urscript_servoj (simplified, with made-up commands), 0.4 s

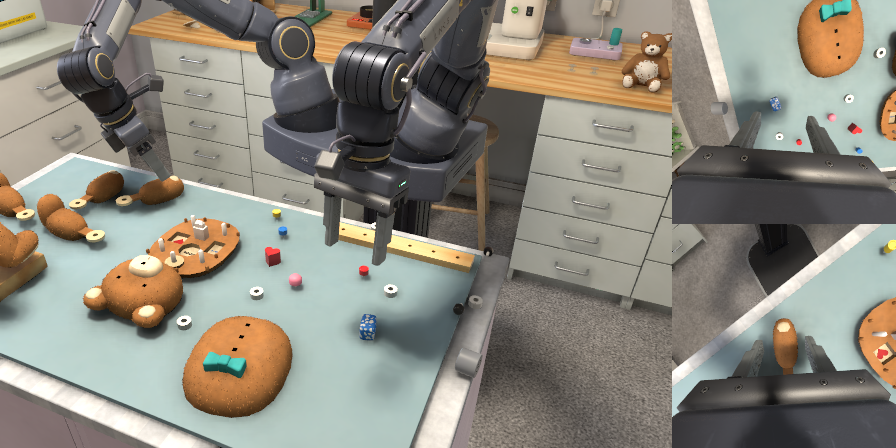R joints 31 46 41 85 -36 84 -133, 455 -234 83, -34 16 -93, 42 91 0, 58. L joints -3 36 -8 71 -16 67 -2, 582 280 171, 11 -1 -99, -5 -100 0, 63. Torso joints 523. Base. Camera 1127 583 625, -71 -43 -56, -52 85 0
right: servoj([0.5360, 0.7991, 0.7202, 1.4877, -0.6294, 1.4589, -2.3222])
right: rq_move(120)
left: servoj([-0.0465, 0.6219, -0.1372, 1.2382, -0.2739, 1.1633, -0.0392])
left: rq_move(108)
set_torso([0.523])
set_base([0.000, 0.000, 0.0000])

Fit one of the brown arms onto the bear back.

left: servoj([0.0870, 0.6132, -0.1459, 1.1219, -0.2660, 1.3376, -0.2571])
